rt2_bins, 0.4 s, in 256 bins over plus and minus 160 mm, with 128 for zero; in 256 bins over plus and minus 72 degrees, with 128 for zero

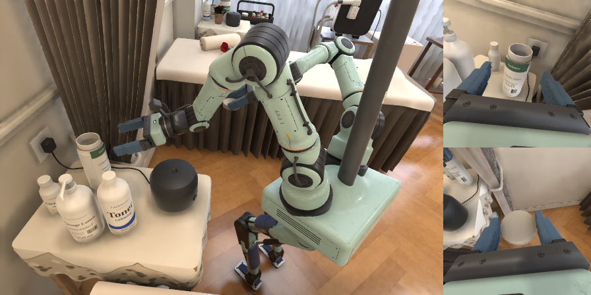R 304 85 187, 56 59 -57, 73 -69 0, 65. L 320 500 182, 48 83 -28, 87 -50 0, 94. Camera -259 677 648, 54 -54 -65, -65 -75 9

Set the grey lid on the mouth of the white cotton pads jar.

0 128 128 128 128 128 128 105 142 148 115 128 128 128 0
